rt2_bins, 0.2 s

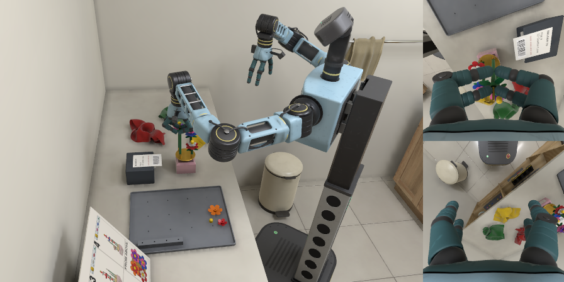R 345 -50 1189, 0 0 -100, 0 100 0, 112, tips 19 -66 131, 19 66 131, -19 66 131, -19 -66 131. L 484 337 1055, 0 0 -100, 91 41 0, 0, tips 19 9 108, 19 -8 108, -19 -9 108, -19 10 108. Base. Camera -180 1256 1855, 40 -70 -59, -85 -53 6

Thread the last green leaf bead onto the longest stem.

0 128 128 128 128 128 128 0 128 128 128 128 128 128 128 128 128 128 128 128 126 129 140 128 128 128 230 128 129 128 128 126 128 128 126 128 128 130 128 128 128 128
